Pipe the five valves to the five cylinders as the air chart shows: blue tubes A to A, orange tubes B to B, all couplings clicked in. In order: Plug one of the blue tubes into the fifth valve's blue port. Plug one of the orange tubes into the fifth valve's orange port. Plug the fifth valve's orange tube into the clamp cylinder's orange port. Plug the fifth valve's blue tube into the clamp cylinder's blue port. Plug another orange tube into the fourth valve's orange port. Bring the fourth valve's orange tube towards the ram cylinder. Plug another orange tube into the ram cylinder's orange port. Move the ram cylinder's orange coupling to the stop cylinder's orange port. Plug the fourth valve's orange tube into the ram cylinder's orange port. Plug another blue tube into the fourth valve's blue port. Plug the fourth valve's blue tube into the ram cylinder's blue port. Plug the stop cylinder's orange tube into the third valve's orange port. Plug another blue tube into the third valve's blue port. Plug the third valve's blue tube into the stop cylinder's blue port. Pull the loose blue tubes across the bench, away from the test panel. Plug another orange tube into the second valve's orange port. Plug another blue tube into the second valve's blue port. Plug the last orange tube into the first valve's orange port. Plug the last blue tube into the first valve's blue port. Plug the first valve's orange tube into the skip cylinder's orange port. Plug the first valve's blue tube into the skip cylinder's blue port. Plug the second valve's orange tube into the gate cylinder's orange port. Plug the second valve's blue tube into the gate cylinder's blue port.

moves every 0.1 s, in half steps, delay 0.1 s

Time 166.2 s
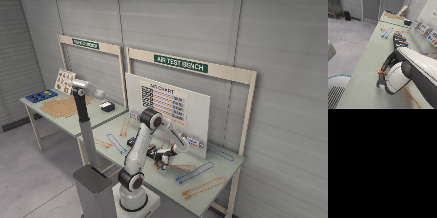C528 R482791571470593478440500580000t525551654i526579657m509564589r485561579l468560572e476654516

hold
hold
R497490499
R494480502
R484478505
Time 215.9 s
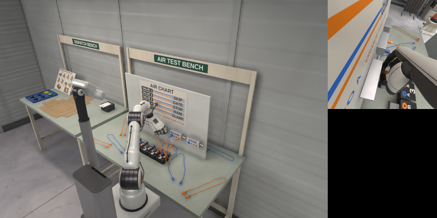C528 R488770660512592537564521426000t520552653i528581657m509565588r485561579l468559572e449679558

hold
hold
hold
hold
hold
hold
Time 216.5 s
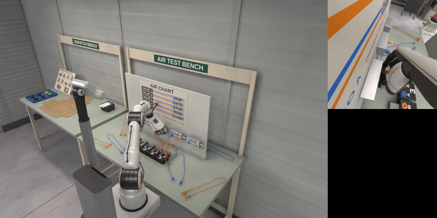C528 R488770660512592537564521426000t521552653i528580657m509565588r485561579l468559572e449679558

hold
hold
hold
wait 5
R504498502
R503498501
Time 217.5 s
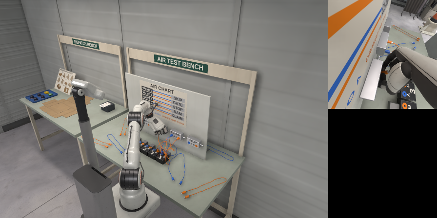C528 R488770660512592537564521426000t521552653i528580657m509565588r485561579l468559572e449679558

R502496499
R501496497t506519491i503478487
R502496496
R506496494
R507496493t506521490i505478486
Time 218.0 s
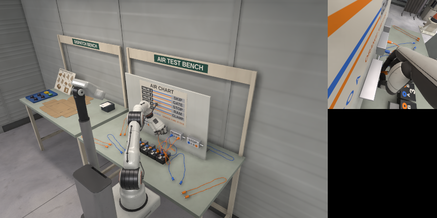C528 R488770660512592537564521426000t521552654i526580658m509565588r485561579l468559572e449678558

R506496494
R505496497
hold
hold
R502498499
